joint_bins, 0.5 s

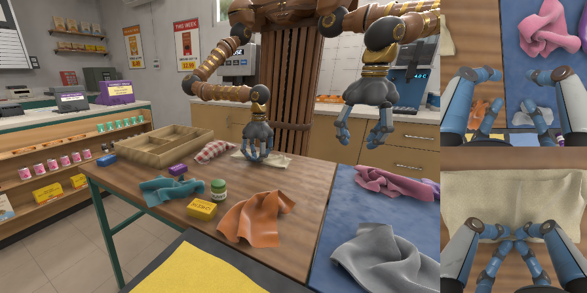R joints 22 54 -101 105 53 -90 41, 490 73 16, 0 0 -100, 70 71 0, 18, tips 0 -22 173, 17 0 170, 0 16 170, -16 0 170. L joints 78 87 -105 120 80 -79 -2, 540 426 189, 0 0 -100, -71 71 0, 70, tips 0 45 179, 45 0 179, 0 -45 179, -44 0 179. Torso joints 435. Base. Camera 1256 401 391, -77 -53 -36, -56 83 -2

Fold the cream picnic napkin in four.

129 127 127 130 127 127 129 20 128 129 128 125 128 128 128 125 128 131 128 128 128 128 128 128 128 128 128 91 128 128 128 128 128 128 128 128 128 128 128 128 128 128 128 128
